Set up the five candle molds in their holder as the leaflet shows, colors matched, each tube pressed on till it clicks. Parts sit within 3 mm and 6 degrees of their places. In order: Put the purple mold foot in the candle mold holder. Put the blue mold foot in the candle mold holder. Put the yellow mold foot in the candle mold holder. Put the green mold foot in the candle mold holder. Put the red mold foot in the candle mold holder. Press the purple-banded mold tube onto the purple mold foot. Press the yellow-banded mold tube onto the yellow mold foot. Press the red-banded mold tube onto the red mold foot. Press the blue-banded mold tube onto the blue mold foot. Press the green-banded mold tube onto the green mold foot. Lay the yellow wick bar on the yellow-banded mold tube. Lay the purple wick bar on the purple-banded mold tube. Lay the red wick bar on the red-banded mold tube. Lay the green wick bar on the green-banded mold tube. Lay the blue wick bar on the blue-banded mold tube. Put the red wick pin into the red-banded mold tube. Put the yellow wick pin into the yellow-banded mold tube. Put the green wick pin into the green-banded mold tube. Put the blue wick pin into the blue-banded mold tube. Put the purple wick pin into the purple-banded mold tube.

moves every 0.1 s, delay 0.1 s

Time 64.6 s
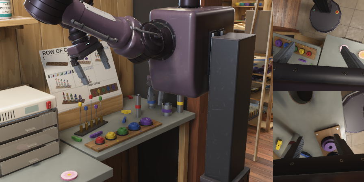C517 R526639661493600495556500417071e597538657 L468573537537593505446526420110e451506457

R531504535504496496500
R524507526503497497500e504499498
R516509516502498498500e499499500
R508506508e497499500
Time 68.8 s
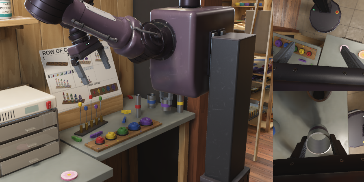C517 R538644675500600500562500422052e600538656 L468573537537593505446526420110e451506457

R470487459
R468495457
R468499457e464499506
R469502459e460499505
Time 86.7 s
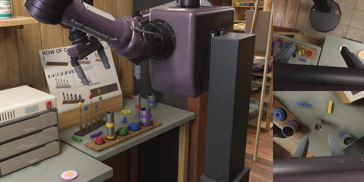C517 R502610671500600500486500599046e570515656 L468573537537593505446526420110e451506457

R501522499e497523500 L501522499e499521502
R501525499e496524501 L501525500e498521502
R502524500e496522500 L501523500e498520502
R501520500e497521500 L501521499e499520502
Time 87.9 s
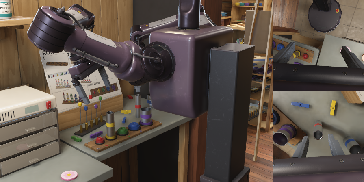C517 R502626671500600500486500599046e570531655 L468590537537593505446526420110e451523457

R503512498
R504518499500499500500
R502521499e496516504
R501520499e494517504
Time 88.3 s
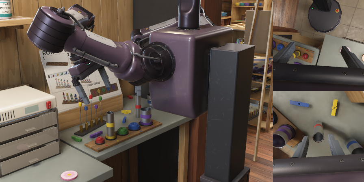C517 R502632671500600500485500599046e570533656 L468590537537593505446526420110e451523457

R501517499e495513503
R501511500
R501505499
hold
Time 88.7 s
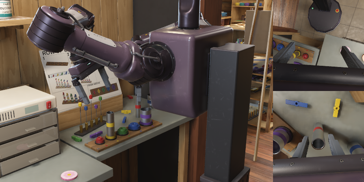C517 R502639671500600500485500599046e569539657 L468590537537593505446526420110e451523457

hold
R501499499500500500460
R501499499500500500460
R501499499500500500460
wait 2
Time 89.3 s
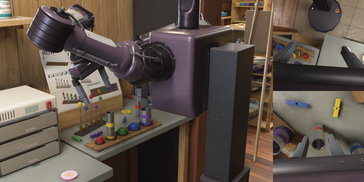C517 R502639671500600500485500599041e569539657 L468590537537593505446526420110e451523457

R501499500500500500467
hold
hold
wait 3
R496487495
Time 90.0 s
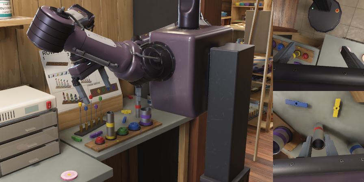C517 R502639671500600500485500599028e569539657 L468590537537593505446526420110e451523457

R490474491
R480471483
R471475475
R464479470
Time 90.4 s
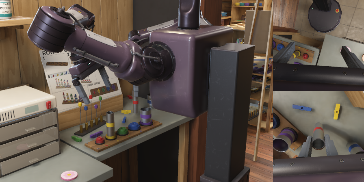C517 R498631667500600500485500599028e567536656 L468590537537593505446526420110e451523457

R462482469
R462485469e463493486
R463487469e462493483
R464488467
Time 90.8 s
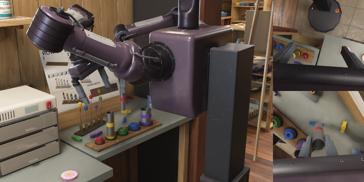C517 R481623654501600500485500599028e552532652 L467590537537593505446526420110e451523457

R465488465500501501500e463493478
R467490463e465491475
R471492461e468495476
R477495456e471500478
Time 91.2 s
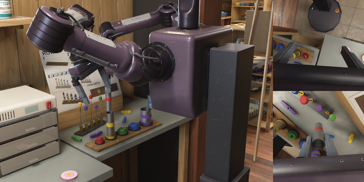C517 R465618639500600500486500599028e537528642 L467590537537593505446526420110e451523457

R482498454e475501479
R490502452e480496479
R498504451e484496482
R504507450
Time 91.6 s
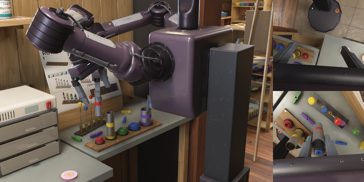C517 R456618619500600500486500599028e527527633 L467590537537593505446526420110e451523457

R507509451
R509511454
R508512458
R506512467
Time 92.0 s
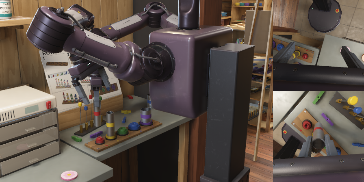C517 R458622597500600500486500599028e522528628 L468590537537593505446526420110e451523457

R505511478
R504507490
hold
hold
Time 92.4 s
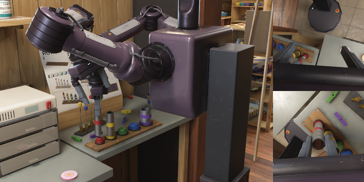C517 R460627587500600500486500599028e519531625 L467590537537593506446526420110e451523457

hold
hold
hold
hold
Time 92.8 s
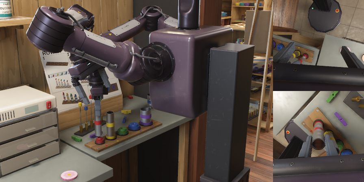C517 R460627587500600500486500599028e519531625 L467590537537593505446526420110e451523457

R502498500
hold
hold
hold
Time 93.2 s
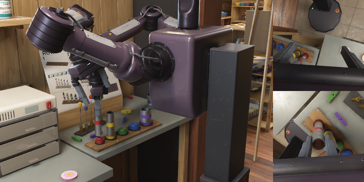C517 R460626587500600500486500599028e519531625 L467590537537593506446526420110e451523457

R504502501
R506504501500500499500
R505506501
R503506501
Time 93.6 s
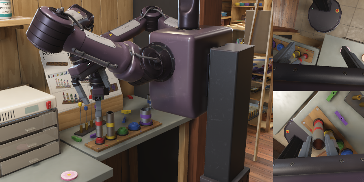C517 R461628587501600500486500599028e519532626 L467590537537593505446526420110e451523457

R502506501
R502507500
R502507500
R502507500
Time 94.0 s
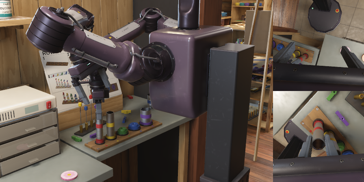C517 R461631587501600500486500599028e518534626 L467590537537593505446526420110e451523457

R502506500
R502509500
hold
R502508501
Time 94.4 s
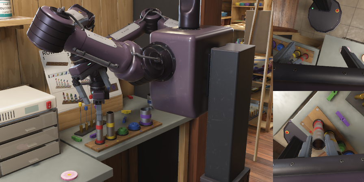C517 R461632587500600500486500599028e518534626 L468590537537593506446526420110e451523457

hold
hold
R502504501500500500512
R502501501
R502500501
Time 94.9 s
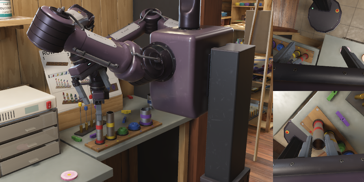C517 R461632587501600500486500599028e518535626 L468590537537593506446526420110e451523457

hold
hold
hold
hold
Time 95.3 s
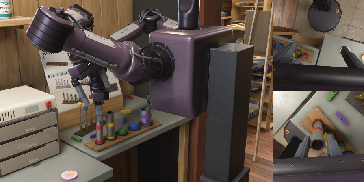C517 R461632587501600500486500599040e518535626 L467590537537593505446526420110e451523457

hold
R502483500500500500525
R502466501
R505456507e513473501
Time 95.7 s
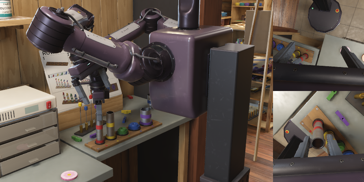C517 R461630587501600500486500599040e519533626 L467590537537593506446526420110e451523457

R510454515e520465502
R516463528e526470509
R522477540e530482519
R525491547
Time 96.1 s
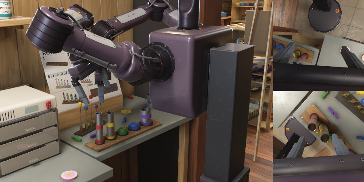C517 R465611594500600500486500599065e528520629 L467590536537593506446526420110e451523457

R525500549
R525507548
R525510547
R526511546
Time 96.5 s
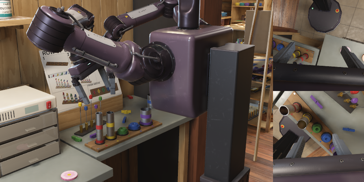C517 R475610615501600500486500599065e542519640 L467590537537593505446526420110e451523457

R526510547
R526511548
R525512548
R525512547
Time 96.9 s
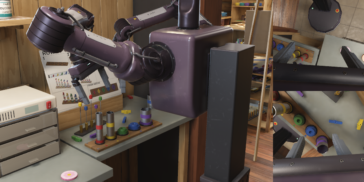C517 R486615636501600500486500599065e555522648 L468590537537593506446526420110e451523457

R525511547
R525511547
R525511547
R526511547
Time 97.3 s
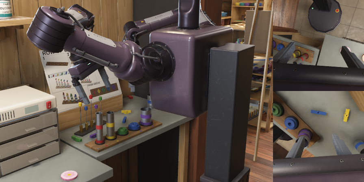C517 R496621657501600500486501599065e566526653 L468590537537593505446526420110e451523457

R525511547e515516507
R525511547501500501500e513519507
R525511547
R524511547e503513504
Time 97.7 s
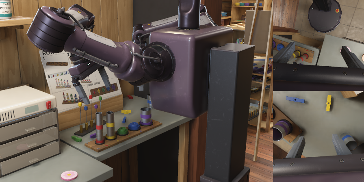C517 R507626678500600500486500599065e574532656 L468590537537593505446526420110e451523457

R524513546e497517505
R523515543e494520505
R521516539e491519504
R516517529
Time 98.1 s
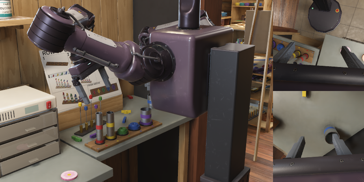C517 R517632699500600500485500599065e575539658 L468590537537593505446526420110e451523457

R510516517
R504509506
R501501501
hold
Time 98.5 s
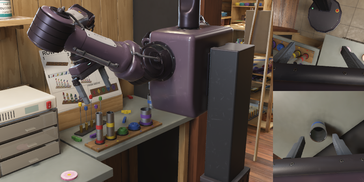C517 R522639708500600500486500599065e572544659 L468590537537593505446526420110e451523457

R501499498
hold
R500500499
R500506498
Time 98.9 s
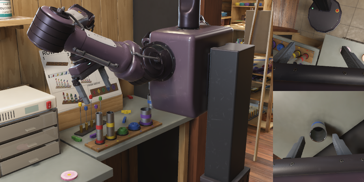C517 R522639708500600500486500599065e572544659 L468590537537593505446526420110e451523457

R500513497
R500518498e493515501
R500519498e494519501
R501517498
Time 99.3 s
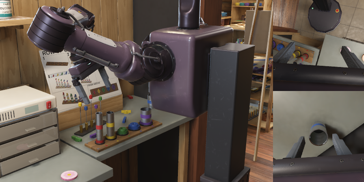C517 R521644708500600500485500599065e571547659 L468590537537593505446526420110e451523457

R502513499
R501507499
hold
hold
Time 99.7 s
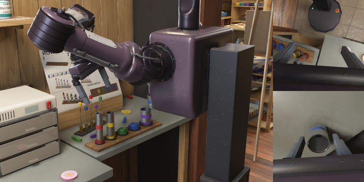C517 R521650708500600500486500599065e571551659 L468590537537593505446526420110e452523457

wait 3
R500498498
hold
hold
R501499498
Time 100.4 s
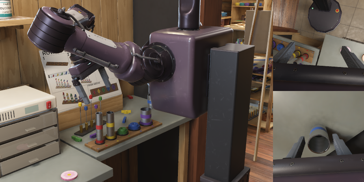C517 R521650708500600500486500599065e571551659 L468590537537593505446526420110e452523457

hold
R501499499500500500460
R501499499500500500460
R501499498500500500460
hold
R500499499500500500460
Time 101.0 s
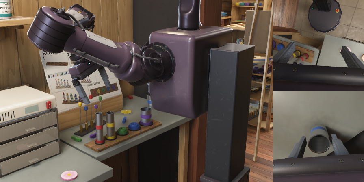C517 R521650708500600500486500599051e571551659 L468590537537593505446526420110e452523457

R500499499500500500460
R500499499500500500490
R501499499500500500490
R501499498500500500490
hold
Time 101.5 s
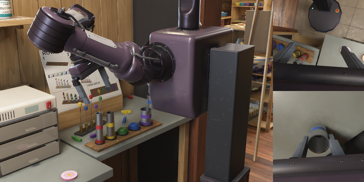C517 R521650708500600500486500599046e570551659 L468590537537593505446526420110e452523457

hold
R501499499
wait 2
R499486493
R497473485
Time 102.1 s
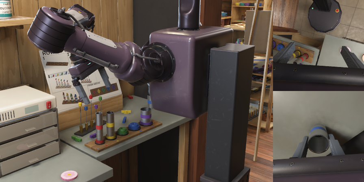C517 R521650708500600500486500599046e571551659 L468590537537593505446526420110e452523457

R492468472
R489471459
R487475453
R486479451
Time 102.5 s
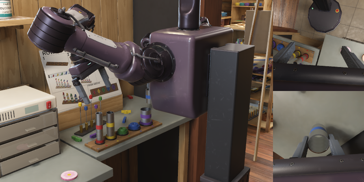C517 R518638697500600500486500599046e578546659 L468590537537593505446526420110e452523457

R486482450
R486483450e497486498
R486484449e494485498
R485483449e489483497
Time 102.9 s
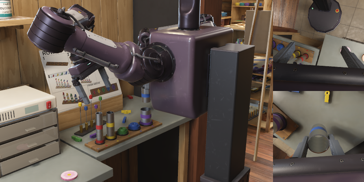C517 R512630675500600500486500599046e581541658 L468590537537593505446526420110e451523457

R486484449e485482496
R486484450e483484496
R486486449e480482494
R486490449e476484494
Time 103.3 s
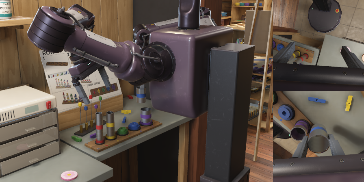C517 R505623653500600500486500599046e576534657 L468590537537593505446526420110e451523457

R486498449500499500500e472492495
R487509452e470499496
R490524462
R493534474
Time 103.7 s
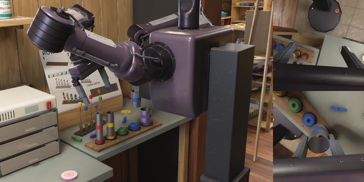C517 R499623632500600501485499599046e565530654 L468590537537593505446526420110e451523457

R497534487
R500527495
R502514499e497513503
R502504500e500507502
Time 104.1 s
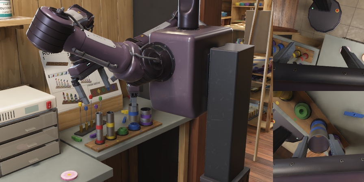C517 R497637624501600500485500599046e556536654 L467590537537593505446526420110e451523457

hold
hold
R502502500
R503506501
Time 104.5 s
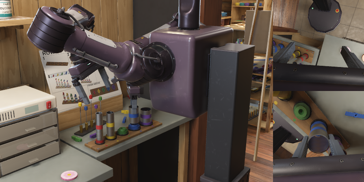C517 R497638624500600500485500599046e557538655 L468590537537593505446526420110e451523457

R503508501499500500500
R502507500
R501507499
R501508499
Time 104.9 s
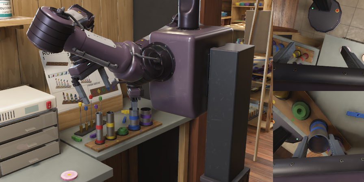C517 R498641625500600499485501599046e557540655 L468590537537593505446526420110e451523457

R501508499
R501509500
R502510500
hold
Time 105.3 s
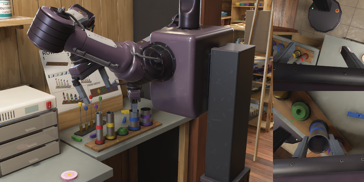C517 R497643624500600500485500599046e556541655 L468590536537593506446526420110e451523457

hold
hold
R502504500500501500512
R502501500
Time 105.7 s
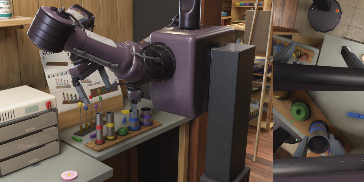C517 R497643624500600500485500599046e556541655 L468590537537593506446526420110e451523457

R502500500
hold
hold
hold
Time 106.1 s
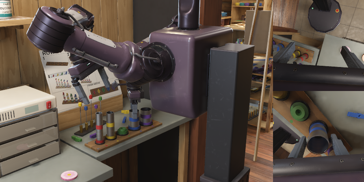C517 R497644625500600500485500599058e556541655 L467590537537593505446526420110e451523457

hold
hold
hold
hold
hold
